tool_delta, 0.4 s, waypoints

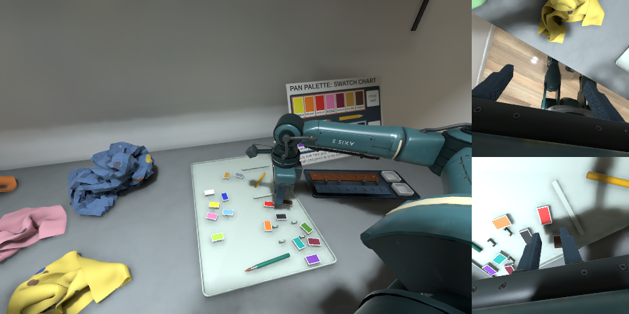R 122 427 403, 1 100 0, 11 0 99, 30. L -309 194 28, 0 100 0, 87 0 50, 110. Base. Head -30 36. Camera 477, 0 59 81, 100 0 0

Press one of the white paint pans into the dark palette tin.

R524493503500501501500 L500500500 B500500500
